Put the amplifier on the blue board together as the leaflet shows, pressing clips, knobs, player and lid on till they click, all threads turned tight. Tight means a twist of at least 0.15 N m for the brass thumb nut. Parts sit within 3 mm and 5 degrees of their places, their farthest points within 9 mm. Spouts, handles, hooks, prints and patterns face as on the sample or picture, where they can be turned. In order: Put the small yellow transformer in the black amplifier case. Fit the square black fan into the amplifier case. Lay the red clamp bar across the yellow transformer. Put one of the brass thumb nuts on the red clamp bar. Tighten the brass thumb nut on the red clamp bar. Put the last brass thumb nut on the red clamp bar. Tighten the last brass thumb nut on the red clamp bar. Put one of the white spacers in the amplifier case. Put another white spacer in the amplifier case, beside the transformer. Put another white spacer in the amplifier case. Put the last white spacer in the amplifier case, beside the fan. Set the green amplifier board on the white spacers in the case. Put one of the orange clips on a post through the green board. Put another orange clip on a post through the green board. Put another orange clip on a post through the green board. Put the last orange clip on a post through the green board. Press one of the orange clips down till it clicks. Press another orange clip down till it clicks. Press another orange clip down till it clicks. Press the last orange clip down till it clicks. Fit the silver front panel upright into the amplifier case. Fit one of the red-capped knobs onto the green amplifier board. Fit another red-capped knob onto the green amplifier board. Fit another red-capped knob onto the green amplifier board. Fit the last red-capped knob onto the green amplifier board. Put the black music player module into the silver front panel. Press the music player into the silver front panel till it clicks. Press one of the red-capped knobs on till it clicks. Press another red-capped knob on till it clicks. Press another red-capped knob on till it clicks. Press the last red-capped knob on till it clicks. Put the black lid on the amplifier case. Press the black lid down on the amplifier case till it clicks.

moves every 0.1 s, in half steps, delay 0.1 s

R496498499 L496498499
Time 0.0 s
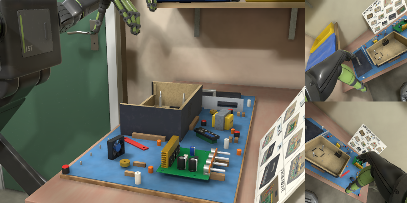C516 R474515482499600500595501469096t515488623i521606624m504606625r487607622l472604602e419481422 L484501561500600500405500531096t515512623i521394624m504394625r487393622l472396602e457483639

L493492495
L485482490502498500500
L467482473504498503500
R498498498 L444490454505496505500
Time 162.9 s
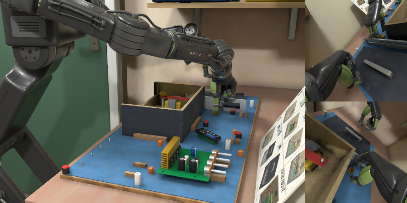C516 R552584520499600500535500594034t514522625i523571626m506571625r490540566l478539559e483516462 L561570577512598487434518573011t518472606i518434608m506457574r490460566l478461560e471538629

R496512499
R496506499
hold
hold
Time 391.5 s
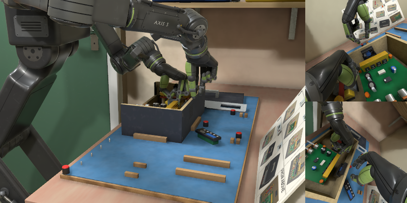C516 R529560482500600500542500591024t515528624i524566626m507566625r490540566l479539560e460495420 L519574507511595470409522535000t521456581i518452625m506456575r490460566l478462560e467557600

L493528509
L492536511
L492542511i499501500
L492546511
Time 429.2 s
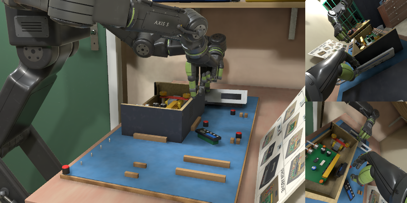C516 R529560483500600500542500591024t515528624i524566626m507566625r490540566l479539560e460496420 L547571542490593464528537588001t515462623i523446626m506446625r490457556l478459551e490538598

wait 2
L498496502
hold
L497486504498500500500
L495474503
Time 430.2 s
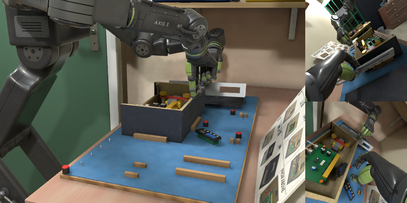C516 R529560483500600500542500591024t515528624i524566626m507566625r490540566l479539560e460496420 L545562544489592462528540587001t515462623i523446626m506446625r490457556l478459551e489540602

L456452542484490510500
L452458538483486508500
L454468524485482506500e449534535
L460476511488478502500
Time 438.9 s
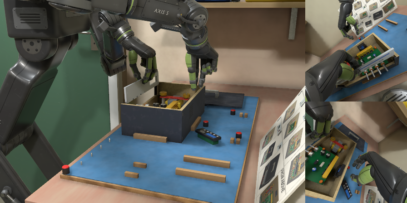C516 R529554482500600500542500591024t515528624i524566626m507566625r490540566l479539560e461489420 L491555511503600496405504532001t515462624i523447625m506446625r490457556l478459551e459555582

L496498501504500501500
L496498499
L496498501502502500500
L493498505
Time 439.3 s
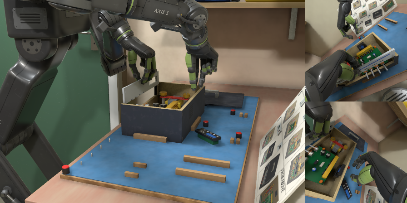C516 R529554482500600500542500591024t515528624i524566626m507566625r490540566l479539560e461489420 L491555511503600498406503533001t515462624i524447625m506446625r490457556l478459551e459554581

L493498505500500500500
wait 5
L497498504
hold
hold
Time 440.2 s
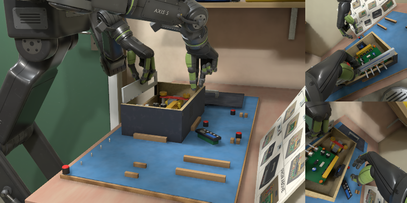C516 R529554482500600500542500591024t515528624i524566626m507566625r490540566l479539560e461489420 L490555511503600498406503533001t515462624i524447625m506446625r490457556l478459551e459555581

hold
L500498502
hold
L500500502502500502500
L500502502502498502500
L500502502502498502500i497510496
L500504502
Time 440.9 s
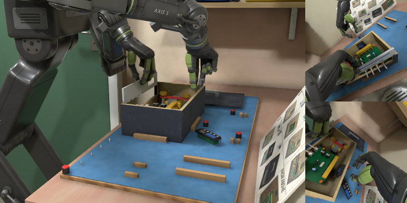C516 R529554482500600500542500591024t515528624i524566626m507566625r490540566l479539560e461489420 L490556511501600499405501532001t515462624i524447625m506446625r490457556l478459551e459554580

L500504502502500502500
L500506502
hold
L499502504
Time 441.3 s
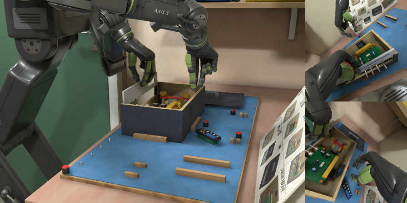C516 R529554482500600500542500591024t515528624i524566626m507566625r490540566l479539560e461489420 L490557511500600500405500532001t515462624i524447625m506446625r490457556l478459551e459555580

hold
hold
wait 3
L499498504500498502500
L497498504498496502500
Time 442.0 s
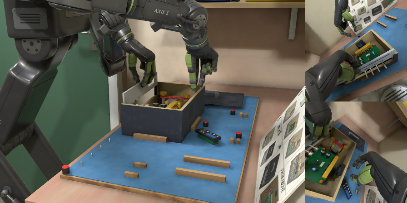C516 R529554482500600500542500591024t515528624i524566626m507566625r490540566l479539560e461489420 L490558511500600500405500532001t515462624i524447625m506446625r490457556l478459551e459555580

L497498504496496499500
L497498506496496499500
L499500506496498501500
L501502504
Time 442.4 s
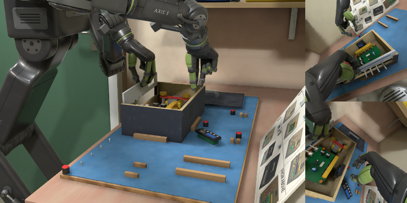C516 R529554482500600500542500591024t515528624i524566626m507566625r490540566l479539560e461489420 L490558511499600498404500529001t515462624i524447625m506446625r490457556l478459551e457555581

L501504504498500502500
hold
L499500506
hold
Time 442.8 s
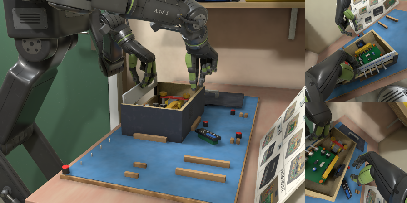C516 R529554482500600500542500591024t515528624i524566626m507566625r490540566l479539560e461489420 L490558511498600496404499529001t516462624i524447625m506446625r490457556l478459551e457555582

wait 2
L501498506
L501496504500498502500
L501492504499498504500
L499492504
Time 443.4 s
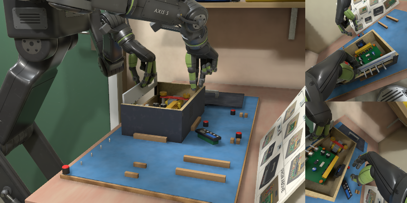C516 R529554482500600500542500591024t515528624i524566626m507566625r490540566l479539560e461489420 L490558511497600496404498529001t516462624i524447625m506446625r490457556l478459551e457555581

L499492504499500504500
hold
L500494502
hold
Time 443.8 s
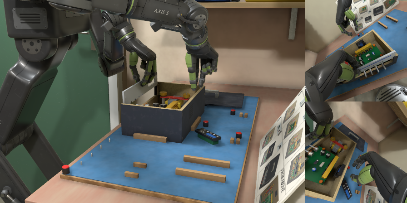C516 R529554482500600500542500591024t515528624i524566626m507566625r490540566l479539560e461489420 L490557511495600496404496529001t515462624i524447625m506446625r490457556l478459551e457555580

hold
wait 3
L499498504496500501500
hold
L499500506496498501500
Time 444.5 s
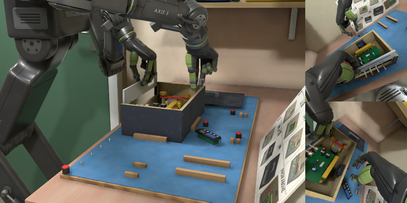C516 R529554482500600500542500591024t515528624i524566626m507566625r490540566l479539560e461489420 L491557511494600495404496529001t515462624i524447625m506446625r490457556l478459551e457555580

L499500504496498501500
L498502502496500501500
L498504502
Lt502485494m500506497
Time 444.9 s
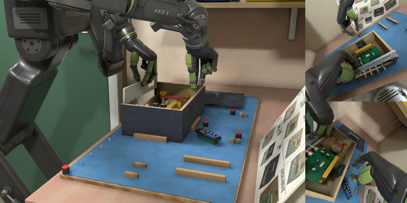C516 R529554482500600500542500591024t515528624i524566626m507566625r490540566l479539560e461489420 L491557511493599492404496529001t515462624i524448625m506446625r490457556l478459551e456556582

L497500504498500500500
hold
hold
hold
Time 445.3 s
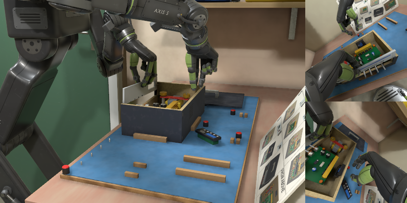C516 R529554482500600500542500591024t515528624i524566626m507566625r490540566l479539560e461489420 L490558512493599491404496529001t515462624i524448625m507446625r490457556l478459551e456556582

hold
L500500502502500500500
L498504502504500499500
L498504502505500497500
